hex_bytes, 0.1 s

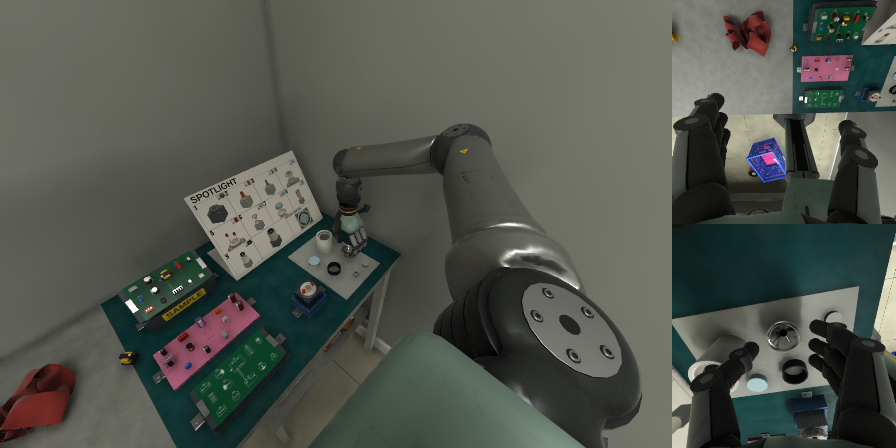R 41 619 604, 2 100 -3, 71 -3 -70, 58, tips 0 -39 145, 23 37 146, 0 37 146, -23 37 147. L -481 175 158, 0 100 0, 72 0 69, 126, tips 0 76 145, 23 -74 147, 0 -74 147, -23 -74 147. Base. Head -44 41. Camera 678, 0 65 76, 100 0 0

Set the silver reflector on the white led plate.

80280583C808808800897800800800800800800800800800800800800800800800800800800000800800800800800800800800800800800800800800800800800
